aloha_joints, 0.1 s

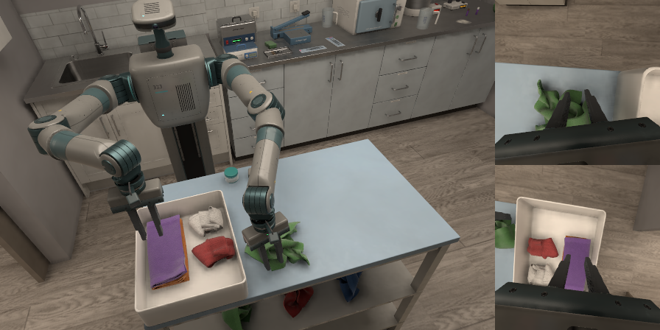R joints 102 21 -91 67 -85 94 -133, 755 -139 1051, 8 0 -100, 0 -100 0, 35. L joints 96 10 -121 41 108 -71 41, 846 188 882, 14 10 -99, 21 -97 -7, 36. Torso joints 665. Base. Camera 1363 34 1761, -74 15 -66, 26 96 -7
[1.678, 0.172, -2.106, 0.723, 1.881, -1.241, 0.720, 0.28, 1.777, 0.359, -1.583, 1.165, -1.479, 1.638, -2.330, 0.27, 0.665, 0.000, 0.000, 0.000]

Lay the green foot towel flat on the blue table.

[1.654, 0.176, -2.101, 0.726, 1.866, -1.220, 0.693, 0.28, 1.777, 0.359, -1.583, 1.165, -1.479, 1.638, -2.330, 0.27, 0.665, 0.000, 0.000, 0.000]
